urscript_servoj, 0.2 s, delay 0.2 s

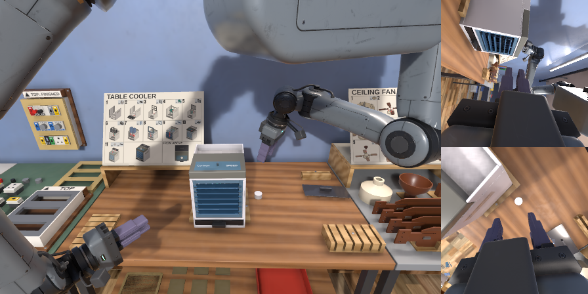R joints -17 0 -3 114 -50 -81 19, 345 -134 201, 21 15 -97, 57 -82 0, 50. L joints -12 51 -60 62 27 81 129, 202 299 169, 38 -92 7, -2 7 100, 11. Torso joints 682. Base. Camera -309 277 608, 84 -32 -44, -36 -93 -3
servoj([-0.3000, -0.0034, -0.0553, 1.9929, -0.8782, -1.4120, 0.3348]) # right
rq_move(118) # right
servoj([-0.2015, 0.8925, -1.0473, 1.0903, 0.4792, 1.4070, 2.2577]) # left
rq_move(225) # left
set_torso([0.682])
set_base([0.000, 0.000, 0.0000])

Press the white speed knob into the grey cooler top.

servoj([-0.1978, 0.2624, -0.3255, 1.7094, -0.5691, -1.1082, 0.3236]) # right
set_base([0.000, 0.000, -0.0003])
